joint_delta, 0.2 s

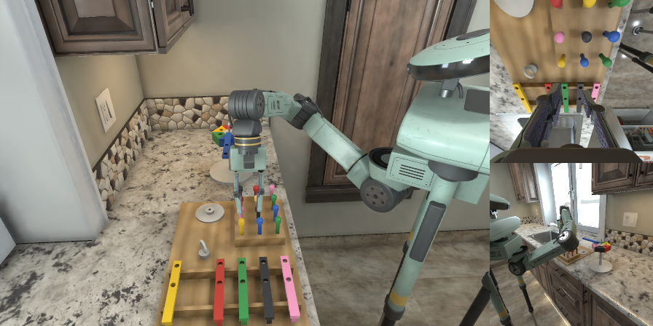R joints 15 113 -62 102 129 -93 154, 484 341 168, -18 25 -95, -81 -59 0, 36. Torso joints 603. Base. Camera 146 832 654, 49 -70 -52, -82 -57 -2

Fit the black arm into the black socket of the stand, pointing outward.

R459494479538486560550500
